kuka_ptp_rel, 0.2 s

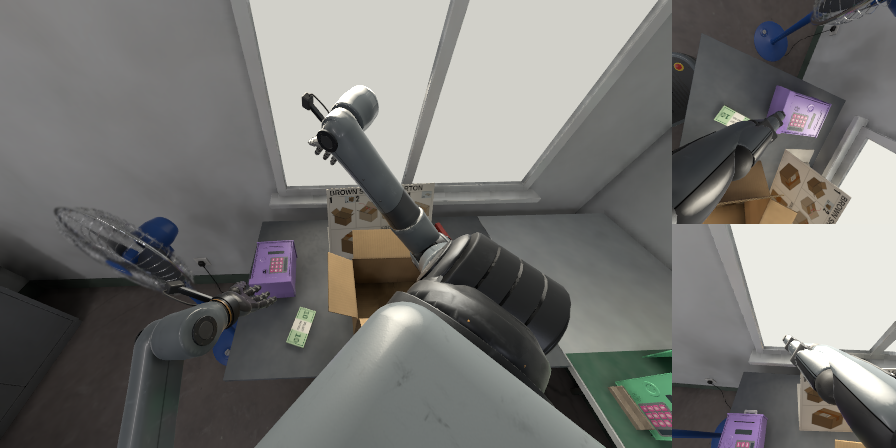R joints 10 39 15 128 39 -104 85, 523 -371 448, 30 52 -80, 54 -78 -30, 27, tips 58 103 74, 33 140 100, 6 153 101, -22 144 97. L joints 5 12 -31 111 -142 64 -41, 443 -135 302, 32 -95 -5, -12 -9 99, 27, tips 59 -103 74, 33 -140 100, 6 -152 101, -22 -144 97. Torso joints 827. Base. Head -45 48. Camera 107 -55 800, 47 -47 -74, -71 -71 0

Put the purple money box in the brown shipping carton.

R: PTP_REL {A1 0.49, A2 5.73, A3 -4.86, A4 -2.94, A5 7.68, A6 1.72, A7 0.13}
R: GRIP(26.8)
L: PTP_REL {A1 6.12, A2 -1.13, A3 -2.68, A4 -4.39, A5 -1.07, A6 3.51, A7 8.06}
L: GRIP(26.7)
